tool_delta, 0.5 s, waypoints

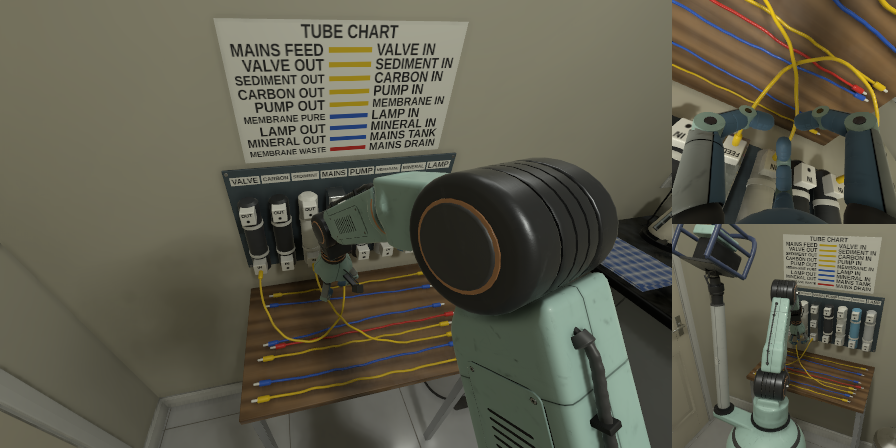R -9 552 466, -2 98 20, -99 1 -16, 26, tips 0 -21 133, 18 11 132, -18 10 132. Base. Head -8 36. Camera 1547, 0 59 81, 100 0 0

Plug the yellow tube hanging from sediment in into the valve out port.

R539334521510500565501t500500500i500500500m500500500 B500500500 E500500
